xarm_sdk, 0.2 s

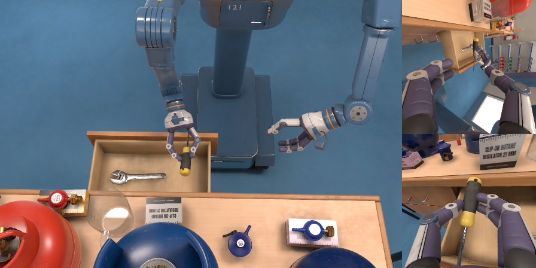R 563 -181 210, 88 23 -42, 20 -97 -12, 22, tips 0 -18 145, 12 21 147, -12 21 147. L 567 91 355, 12 -81 -58, -19 -59 78, 58, tips 0 38 145, 12 -37 147, -12 -37 147. Camera 1041 -126 1376, -43 -1 -90, -2 100 0
right.set_servo_cartesian([563.4, -181.1, 210.1, -164.6, -64.2, -2.3])
right.set_gripper_position(146)
right.move_thumb(0.0, -17.6, 144.5)
right.move_index(11.5, 21.3, 146.5)
right.move_middle(-11.5, 21.0, 146.5)
left.set_servo_cartesian([566.9, 91.4, 354.7, 126.4, -13.3, -0.9])
left.set_gripper_position(391)
left.move_thumb(0.0, 38.2, 145.2)
left.move_index(11.5, -36.9, 146.5)
left.move_middle(-11.5, -36.9, 146.5)

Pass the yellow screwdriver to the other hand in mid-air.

right.set_servo_cartesian([555.6, -141.7, 209.5, -163.5, -63.3, 6.6])
right.set_gripper_position(48)
right.move_thumb(0.0, 0.4, 137.5)
right.move_index(11.5, 4.3, 140.5)
right.move_middle(-11.5, 3.0, 139.5)
left.set_servo_cartesian([566.6, 80.4, 323.1, 122.7, -9.5, 2.3])
left.set_gripper_position(393)
left.move_thumb(0.0, 37.6, 145.4)
left.move_index(11.5, -36.6, 146.1)
left.move_middle(-11.5, -36.6, 146.1)
